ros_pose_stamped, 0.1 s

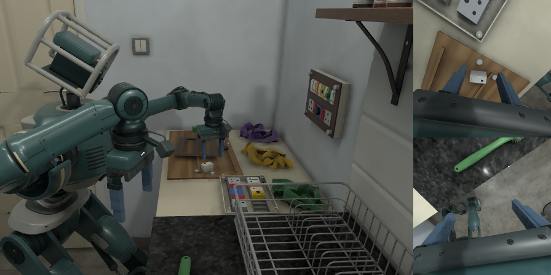R 382 -298 249, 0 0 -100, 0 -100 0, 110. L 388 299 98, 0 0 -100, -79 -62 0, 58. Base. Camera 684 -830 617, -25 90 -36, 96 28 2
right_pose: {position: {x: 0.3818, y: -0.2982, z: 0.2487}, orientation: {x: -1.000, y: 0.000, z: 0.000, w: 0.001}}
right_gripper: {position: 0.1100}
left_pose: {position: {x: 0.3884, y: 0.2990, z: 0.0978}, orientation: {x: 0.899, y: -0.438, z: -0.001, w: 0.001}}
left_gripper: {position: 0.0583}
base: {forward: 0.0000, left: 0.0000, turn_left: 0.000}

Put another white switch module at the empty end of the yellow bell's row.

right_pose: {position: {x: 0.3819, y: -0.2980, z: 0.2491}, orientation: {x: -1.000, y: 0.000, z: 0.000, w: 0.000}}
left_pose: {position: {x: 0.3656, y: 0.3281, z: 0.0910}, orientation: {x: 0.918, y: -0.397, z: -0.002, w: 0.002}}
